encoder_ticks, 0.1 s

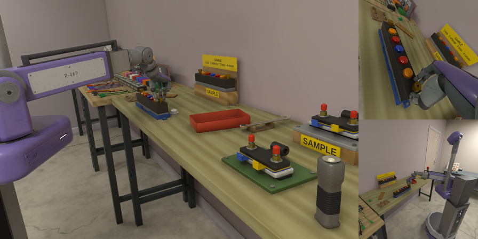R joints -59 93 71 7 -57 -13, 360 578 91, 0 -2 -100, 34 94 -2, 29, tips 15 25 122, 24 70 123, 6 70 123, -8 31 77, -18 31 69. Torso joints 668. Base. Camera 671 -712 387, -17 94 -29, 99 15 -8
1379,3106,71,2131,1395,1896,29,15,25,122,24,70,123,6,70,123,-8,31,77,-18,31,69,668,0,0,2048

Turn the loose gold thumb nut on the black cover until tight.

1431,3102,98,2344,1301,1514,25,15,29,122,24,66,123,6,67,123,-8,31,78,-18,32,71,668,0,0,2048
